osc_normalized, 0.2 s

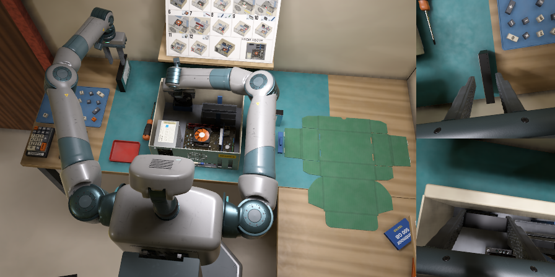R 684 65 970, 34 0 -94, 0 -100 0, 79. L 794 367 1025, 0 0 -100, 0 100 0, 42. Base. Camera -242 -151 2401, 45 5 -89, 10 -100 -1

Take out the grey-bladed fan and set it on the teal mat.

[-0.091, -0.202, 0.187, 0.025, 0.041, -0.170, -0.08, 0.002, 0.001, 0.000, 0.000, 0.000, 0.000, 0.35, 0.000, 0.000, 0.000]
